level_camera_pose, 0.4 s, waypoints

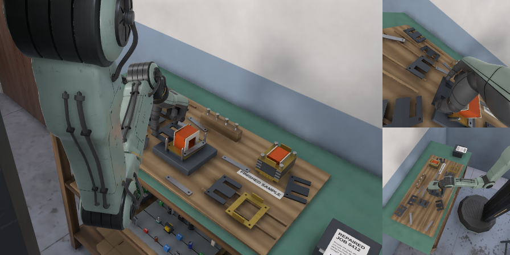R -21 669 911, -2 100 2, 66 0 75, 46, tips 20 12 149, 21 100 150, 8 54 76, -13 52 68. Base. Camera 744, 5 59 80, 100 -9 0
R495667478498600502566500575046t500500500i500500500m500500500r500500500 B500500500

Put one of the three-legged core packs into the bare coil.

R499668474498600502566500575031t501530496i502470495
